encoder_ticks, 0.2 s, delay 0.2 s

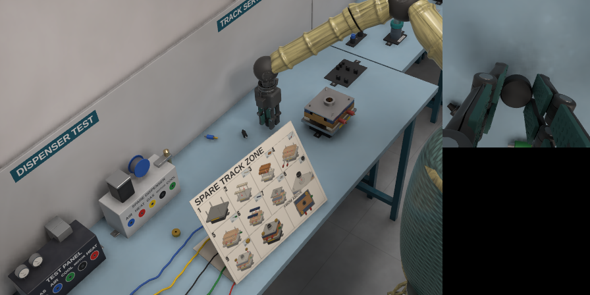R joints 112 16 49 85 -62 -61 -47, 830 -13 54, 0 0 -100, -98 -18 0, 31. Torso joints 644. Base. Camera -333 953 1440, 60 -38 -70, -62 -78 -11
3328,2229,2611,3011,1348,1353,1510,31,644,0,0,2048

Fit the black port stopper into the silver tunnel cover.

3407,2297,2621,3092,1360,1311,1511,0,643,0,0,2048
